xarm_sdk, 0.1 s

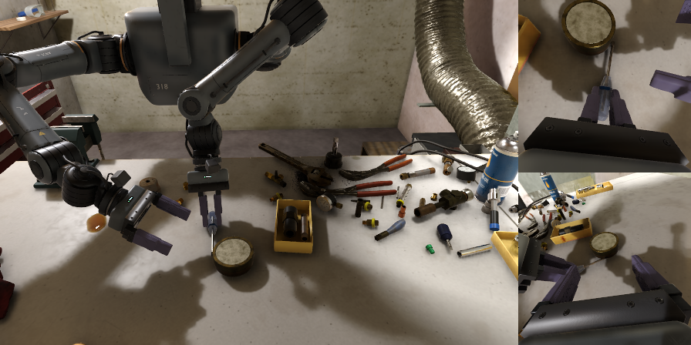R 580 55 73, 15 88 -45, 99 -17 0, 94. L 492 117 20, 51 7 -85, 13 -99 0, 22. Base. Camera 1095 251 555, -83 -2 -55, -1 100 -2
right.set_servo_cartesian([579.9, 55.3, 72.9, -179.7, -63.1, 79.8])
right.set_gripper_position(850)
left.set_servo_cartesian([491.6, 117.0, 19.6, -179.9, -31.3, 7.4])
left.set_gripper_position(196)
base.move(0.0, 0.0, 0.0)

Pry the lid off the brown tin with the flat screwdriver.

right.set_servo_cartesian([580.1, 55.2, 73.3, -179.8, -63.1, 79.9])
left.set_servo_cartesian([492.9, 121.1, 20.6, -180.0, -31.3, 7.4])
left.set_gripper_position(0)
